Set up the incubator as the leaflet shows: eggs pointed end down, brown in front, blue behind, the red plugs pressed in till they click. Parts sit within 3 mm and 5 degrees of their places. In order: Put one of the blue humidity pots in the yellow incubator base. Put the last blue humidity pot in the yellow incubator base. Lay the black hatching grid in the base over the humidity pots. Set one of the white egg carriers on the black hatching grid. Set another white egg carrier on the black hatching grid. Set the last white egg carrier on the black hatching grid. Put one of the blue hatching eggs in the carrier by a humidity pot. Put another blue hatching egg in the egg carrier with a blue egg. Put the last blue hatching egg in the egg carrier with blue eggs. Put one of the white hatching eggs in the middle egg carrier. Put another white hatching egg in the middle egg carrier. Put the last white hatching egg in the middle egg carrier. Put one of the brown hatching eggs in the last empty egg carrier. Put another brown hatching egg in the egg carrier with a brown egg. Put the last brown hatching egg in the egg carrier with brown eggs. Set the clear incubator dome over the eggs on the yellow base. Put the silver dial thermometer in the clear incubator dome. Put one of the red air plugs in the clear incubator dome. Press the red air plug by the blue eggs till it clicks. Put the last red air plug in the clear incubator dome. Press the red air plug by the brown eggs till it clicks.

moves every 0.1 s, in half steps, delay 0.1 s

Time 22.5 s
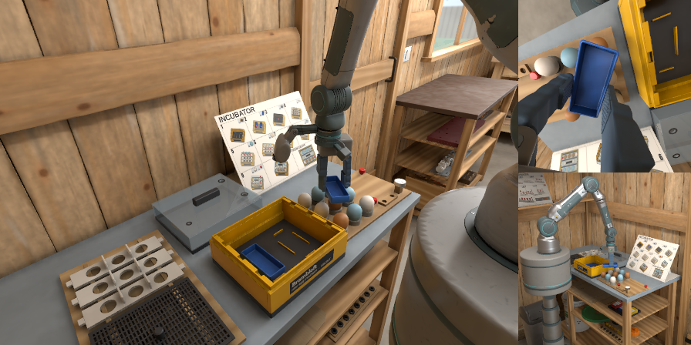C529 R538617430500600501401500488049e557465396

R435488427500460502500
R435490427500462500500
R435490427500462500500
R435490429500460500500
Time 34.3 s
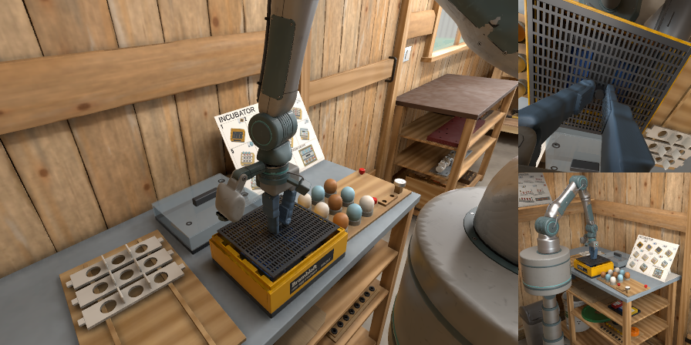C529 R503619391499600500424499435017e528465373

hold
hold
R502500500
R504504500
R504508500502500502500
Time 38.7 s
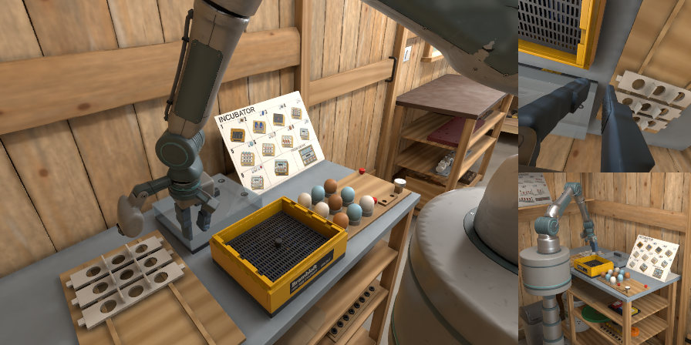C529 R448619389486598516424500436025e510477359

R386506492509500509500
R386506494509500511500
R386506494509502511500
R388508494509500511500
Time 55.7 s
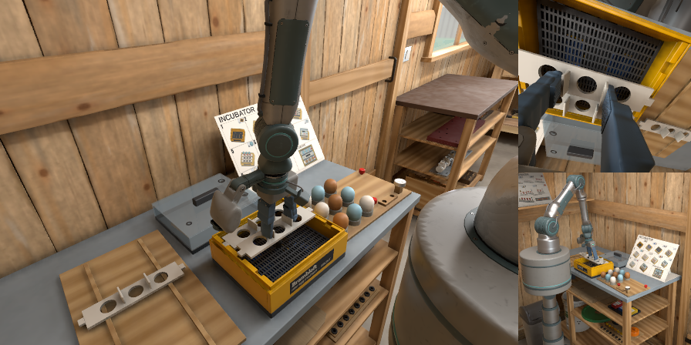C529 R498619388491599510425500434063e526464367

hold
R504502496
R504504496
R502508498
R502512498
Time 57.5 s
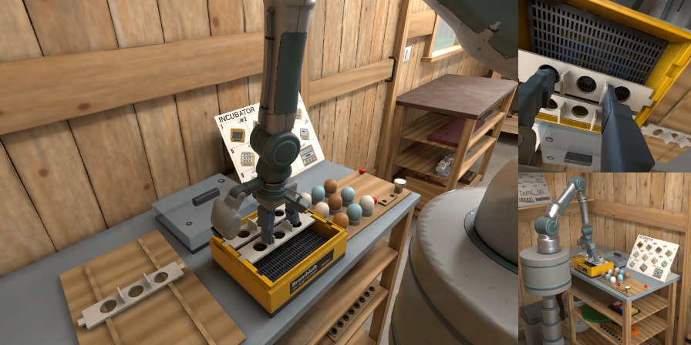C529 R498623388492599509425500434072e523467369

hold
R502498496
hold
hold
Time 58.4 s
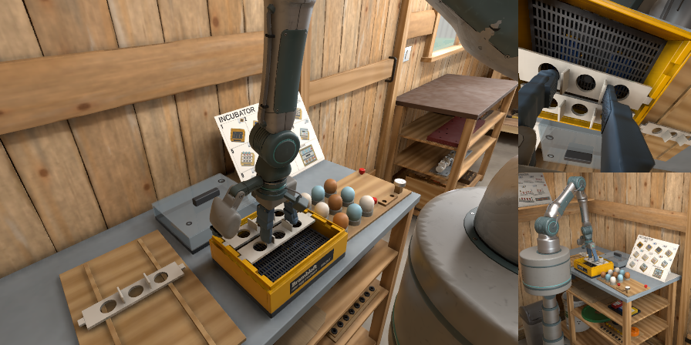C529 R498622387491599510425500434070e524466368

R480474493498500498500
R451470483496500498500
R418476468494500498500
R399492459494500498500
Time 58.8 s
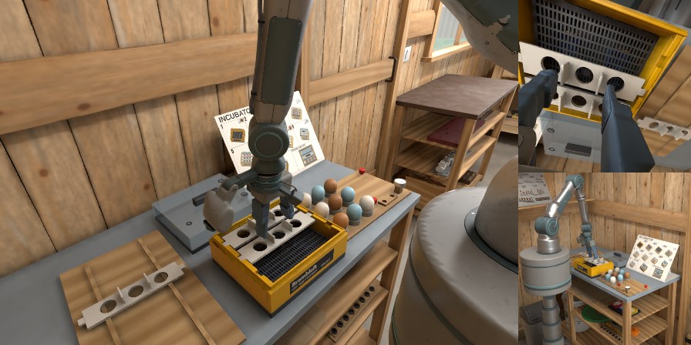C529 R494617386492599510425501434070e525463365

R394510461496502496500
R392516462496502498500
R392514462496502500500
R394512463496500500500
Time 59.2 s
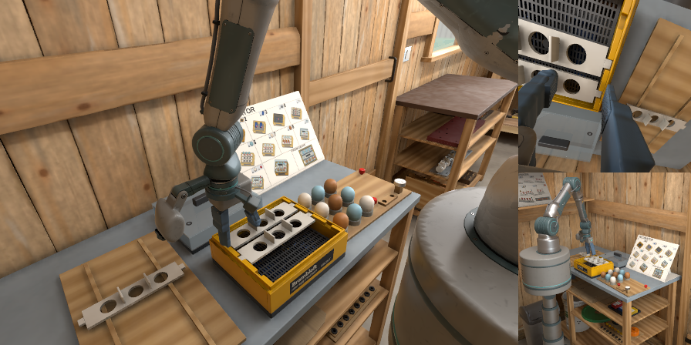C529 R472618379495600506424500435070e516469358

R394512463496500498500
R392514462496502498500
R392514462496502500500
R392514462496502500500
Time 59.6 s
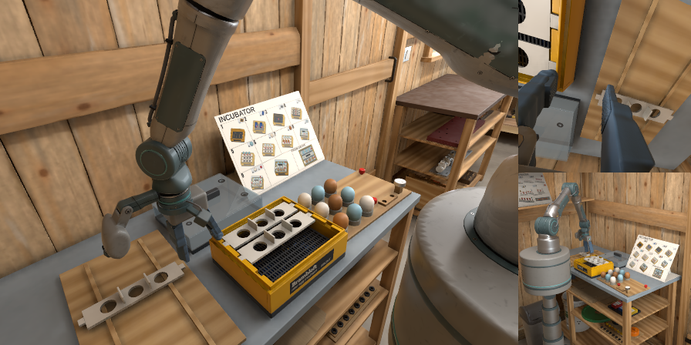C529 R450621372498600504424501435070e506480352

R392514462
R393516460496500500500
R404522465
R420530472498502500500
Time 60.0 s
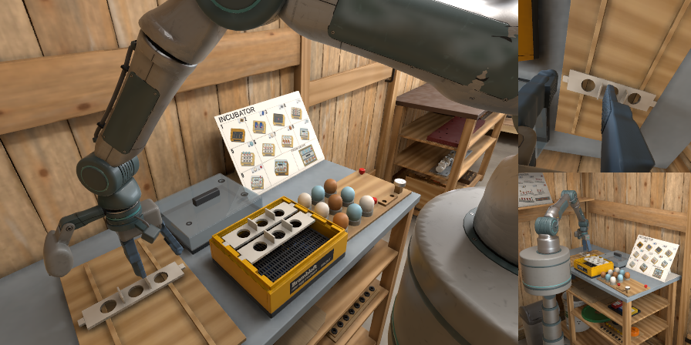C529 R428624364499600501423500436070e497495347

R447532482
R475530490498500502500
R494518498
hold
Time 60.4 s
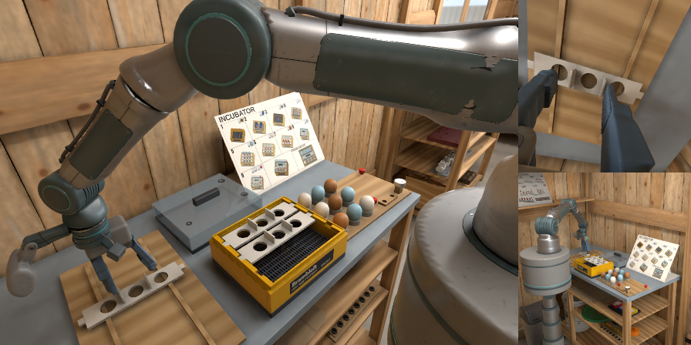C529 R415631360500600500423500436070e492511345

hold
hold
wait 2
R502494500
hold
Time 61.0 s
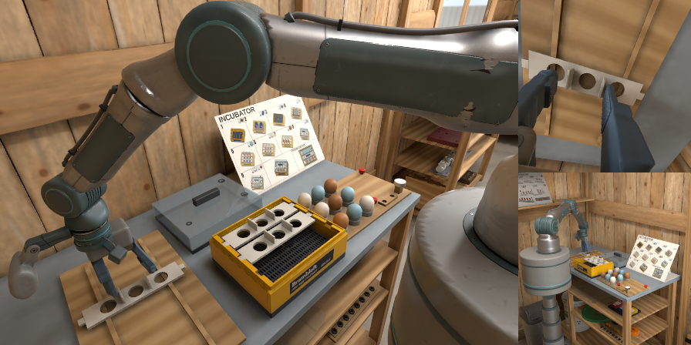C529 R415632360499600499423499436070e492512345

hold
hold
R504506500
R504516500
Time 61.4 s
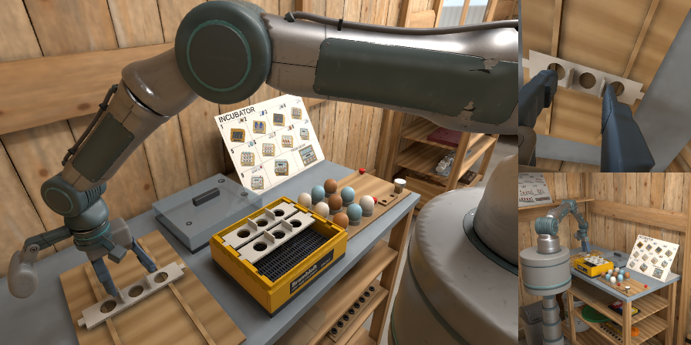C529 R415632360499600499423499436070e492512345

R504528498502502500500
R502532498
R504526498
R506514502
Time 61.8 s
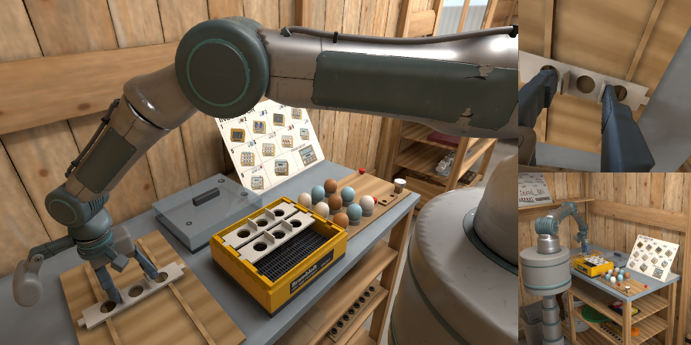C529 R415638360500600500422500437070e492516345

R506502502
hold
hold
hold
R502496498500500500487
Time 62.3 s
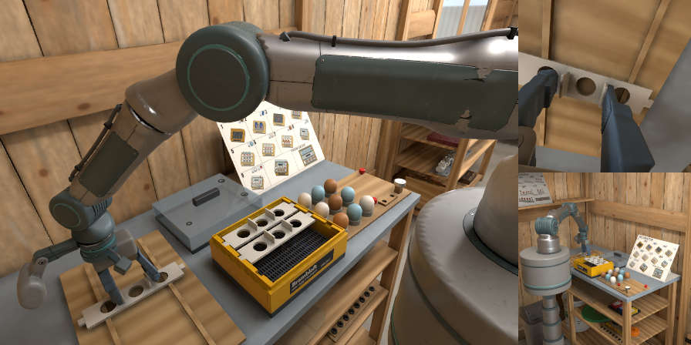C529 R416639361499600500422500437070e491518346

hold
hold
hold
hold
R504496500500500502492
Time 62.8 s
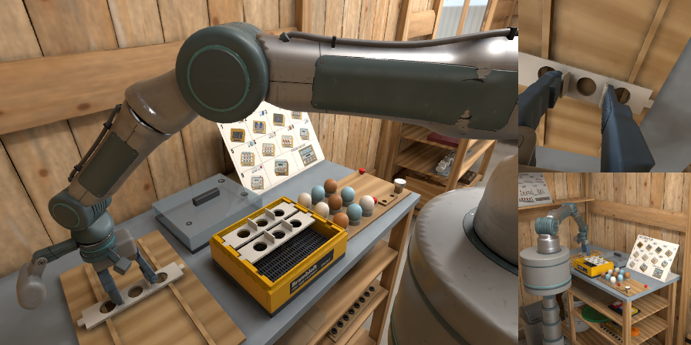C529 R416639360500600500422500437063e491518346

hold
hold
hold
R502482498
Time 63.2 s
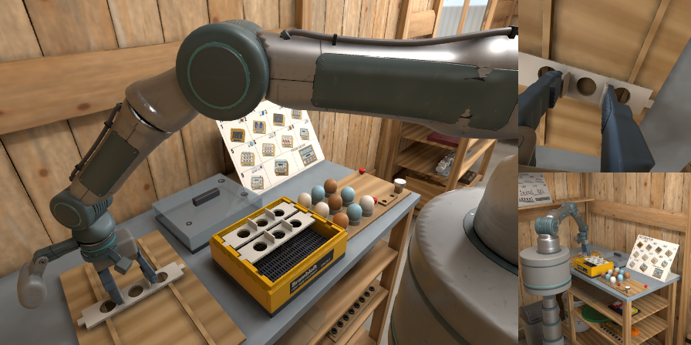C529 R416639361499600500422499437063e492517346

R502464498
R504436498
R512420501
R530416504500498498500
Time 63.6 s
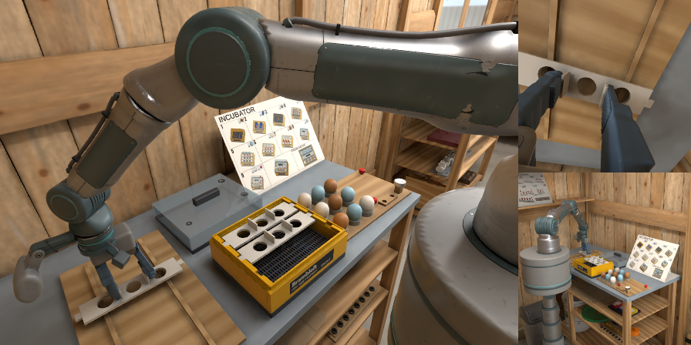C529 R416633361499600500422499437063e492512345

R552424508
R577440511
R597454517
R611468518
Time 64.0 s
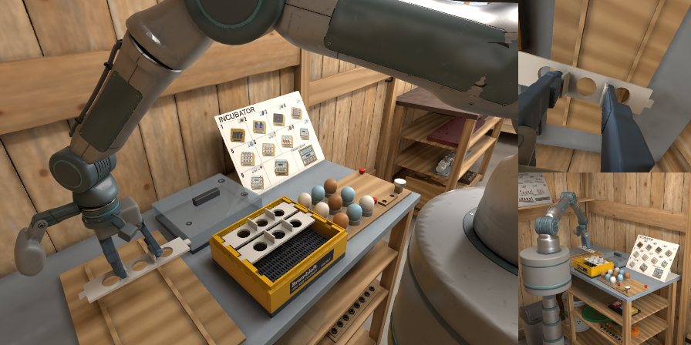C529 R424619362499600500423499436063e498494346

R615476518
R615478518500498498500
R615480518
R615478518
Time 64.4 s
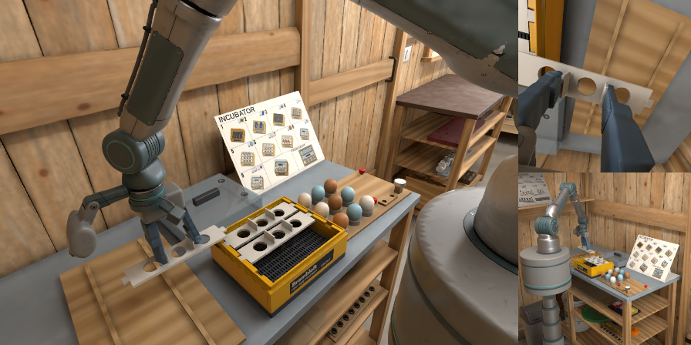C529 R446614366499600500423499436063e507477349

R615480518
R615478518500498498500
R615480518
R615478518
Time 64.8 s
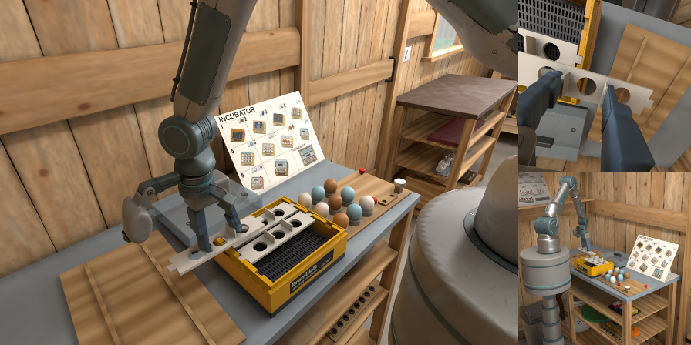C529 R469610369499600500424499435063e517465352

R615480518
R613480518500498498500
R611484518
R597502515
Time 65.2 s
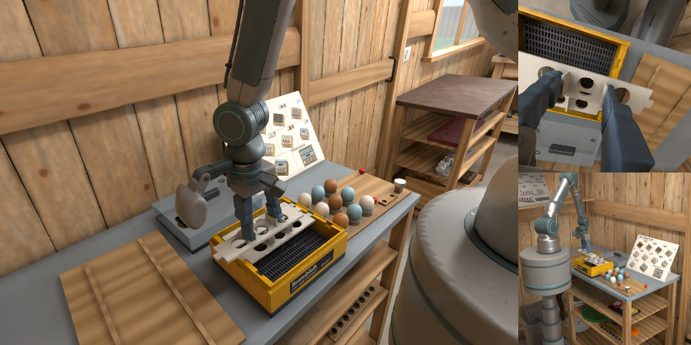C529 R491607373499600500424499434063e528456356

R579526512
R552548508
R530556504500500498500
R514548501
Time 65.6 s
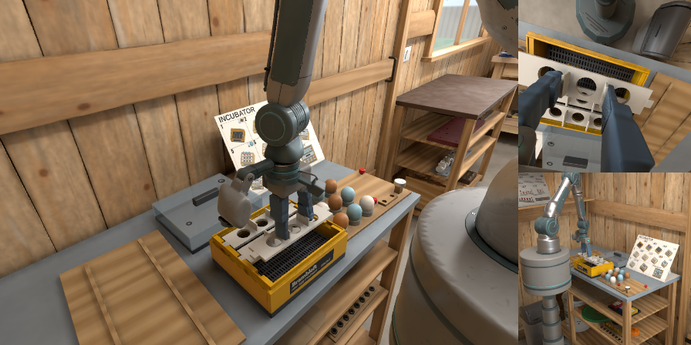C529 R507611376499600500425499434063e531456362

R506532498
R504514498
hold
hold
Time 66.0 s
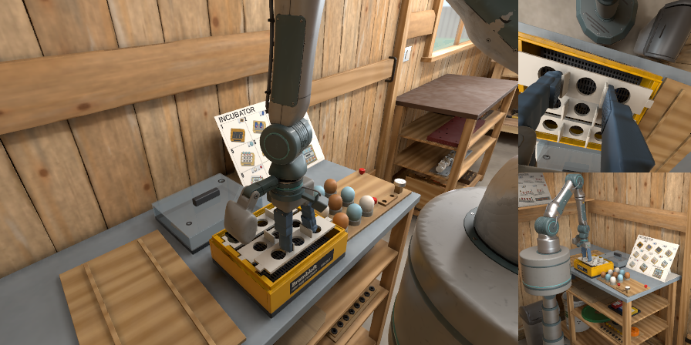C529 R509619376500600500425500434063e526462365

hold
R500500498
R500504498
R502508498
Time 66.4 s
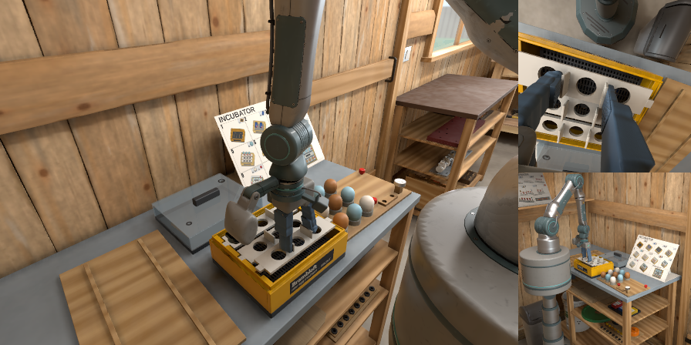C529 R509619376500600500425500434063e526462365

R504510500
R504514500
R502516498
R502512498
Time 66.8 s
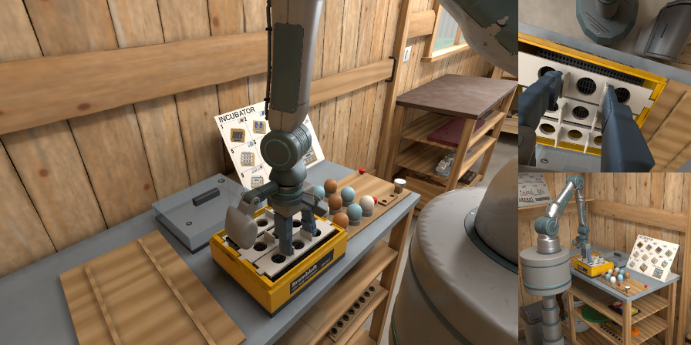C529 R509622376500600500425500434063e525464366

hold
hold
R502496498502500500510
R502496498502500500507
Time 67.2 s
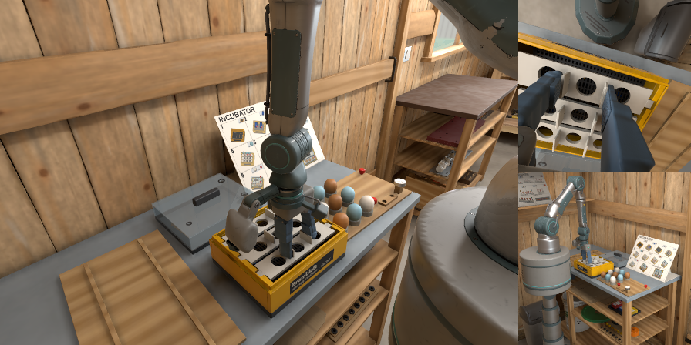C529 R509624376500600500425500434063e524466367

R502498498500500500500
hold
hold
hold
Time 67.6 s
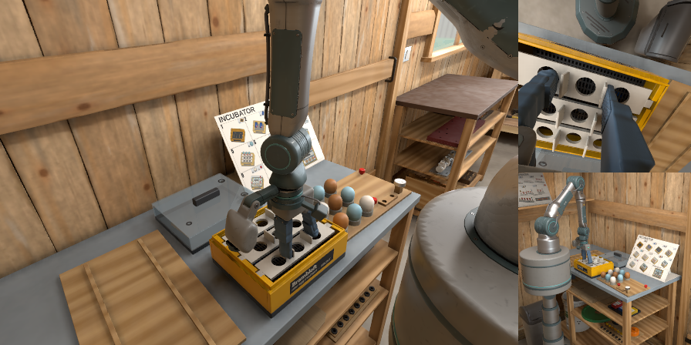C529 R509624376500600500425500434070e523466367

R500496498
hold
hold
hold
R502484498
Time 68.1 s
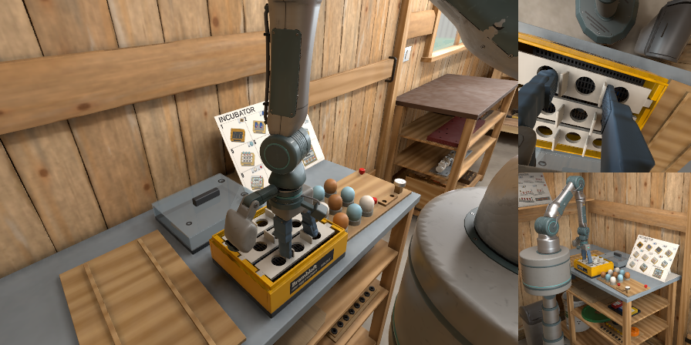C529 R508623376500600500425500434070e523466367

R502466500
R504442502
R507432509500504500500
R512436529500510500500
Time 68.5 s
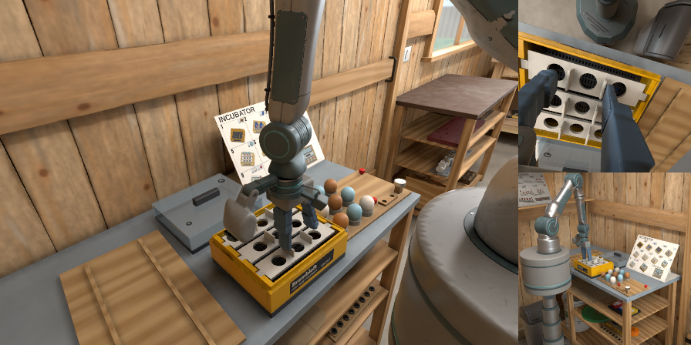C529 R509616376500600500425500434070e527461364

R518450553498516500500
R526476582498524500500
R531496598500532500500
R535512605502534498500
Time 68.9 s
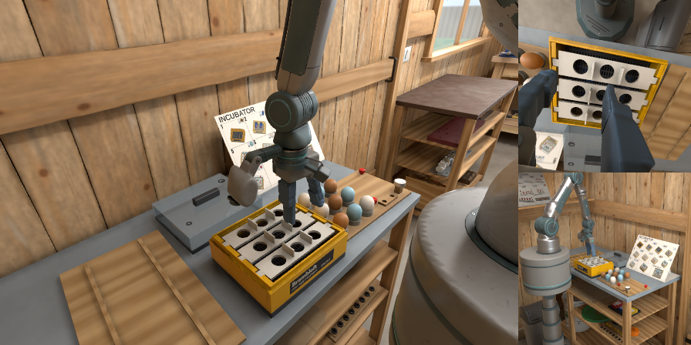C529 R513608388500600499417499445070e537454367

R533516605502534498500
R535520605502534500500
R535520607502534500500
R535520607502534500500
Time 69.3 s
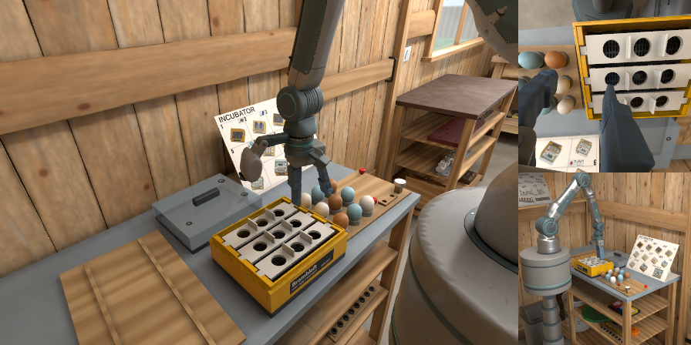C529 R519612409500600499406500466070e543459380

R535520607502534500500
R535520605502534500500
R535520605502534498500
R533520605502534498500
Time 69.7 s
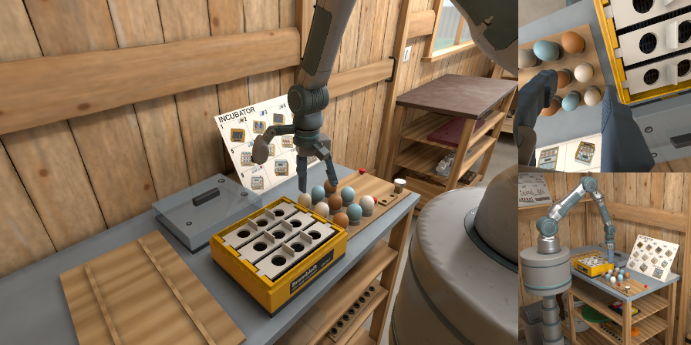C529 R526616431500600499401499489070e549466392

R533522603502534500479
R528528588504530500500
R523536568502522500500
R511534539502512500500
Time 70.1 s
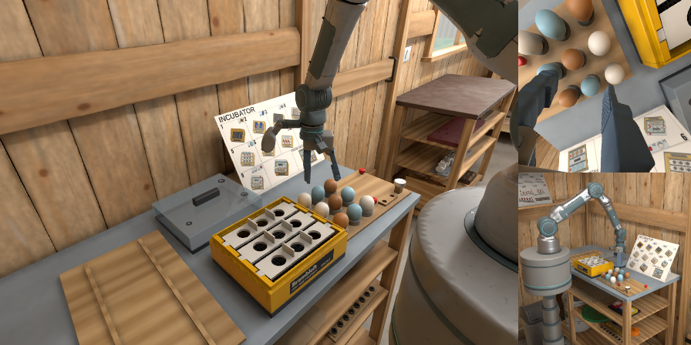C529 R532621450500600500401500511063e554475403

R505526516502506500500
R502512502
R500504498
hold
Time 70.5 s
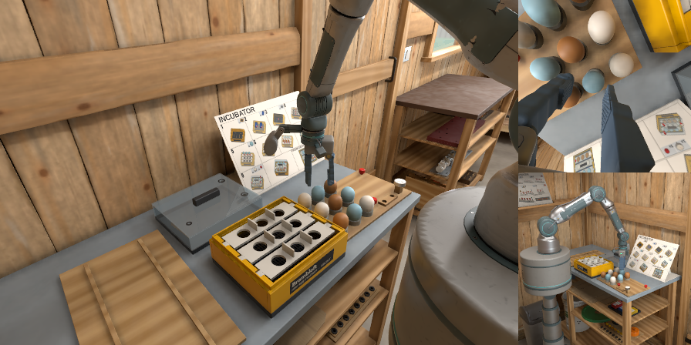C529 R534626454500600500401500515049e555481407

hold
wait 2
R498498498
hold
hold
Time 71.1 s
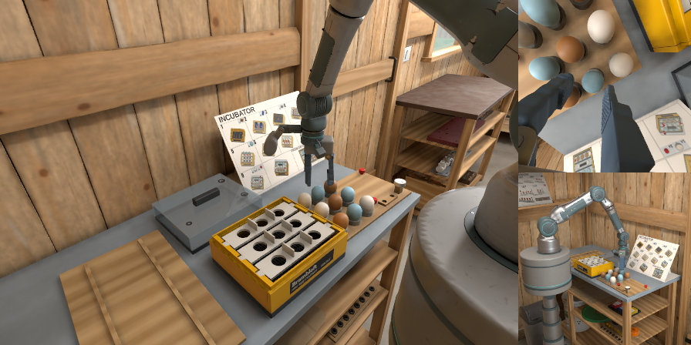C529 R533626454500600500401500515049e555481407

hold
R502508498
R502520498502502500500
R502536496
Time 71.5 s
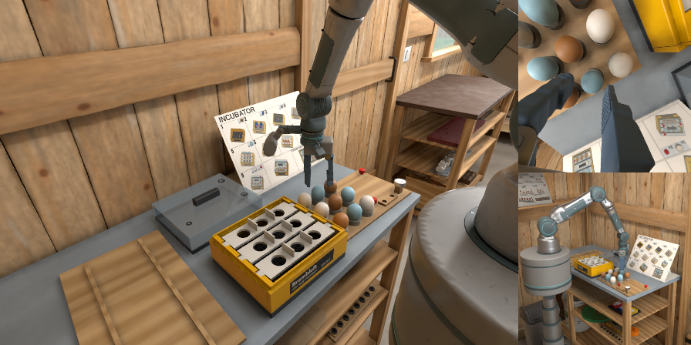C529 R533627454500600500401500515049e554482407

R502544496
R502540498
R504528498
R504518498
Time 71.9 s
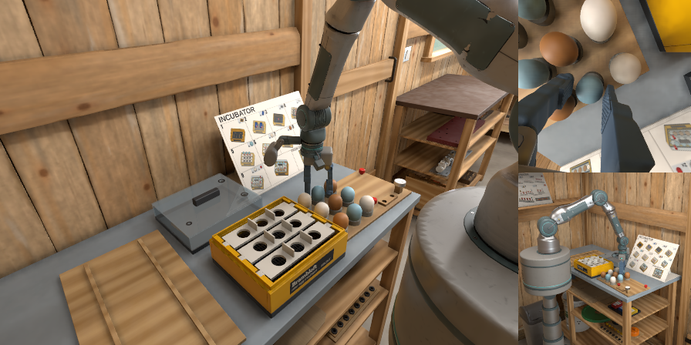C529 R533636454500600501401500516049e553488410

R504512496
R502506498
hold
hold
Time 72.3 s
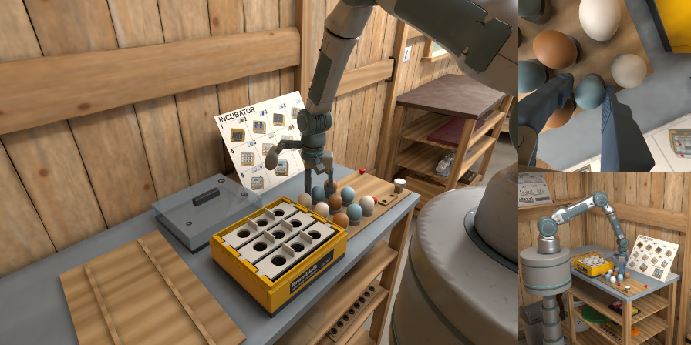C529 R534638454500600501401500516049e553490411

R500496498500500500489
hold
hold
hold
hold
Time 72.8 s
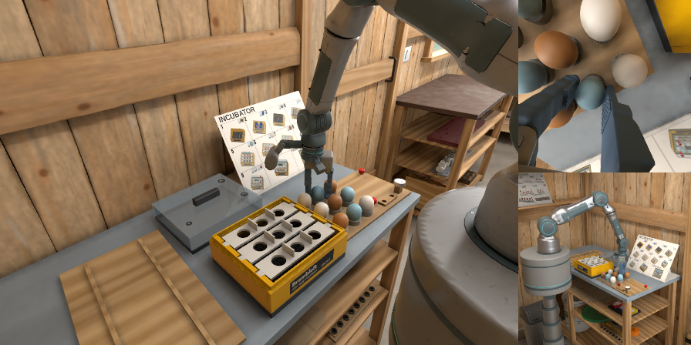C529 R534638454500600501401500516041e553490411

hold
R500482500
R500464498
R496438494
R491424483498502500500
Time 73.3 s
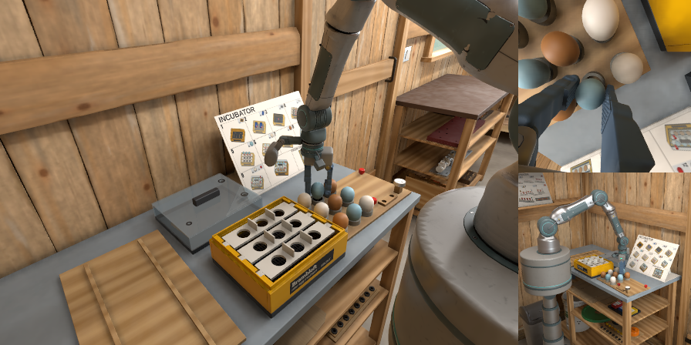C529 R534634454500600501401500516041e553488410

R472420470498506500500
R455432451498512500500
R438450434500516498500
R429464423500518498500
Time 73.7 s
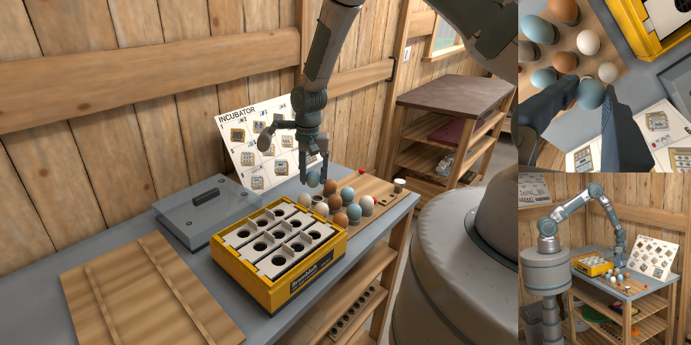C529 R527620447500600500402500521041e552476403

R424474416500518500500
R424476416500518502500
R424476414498518502500
R424476416498518500500
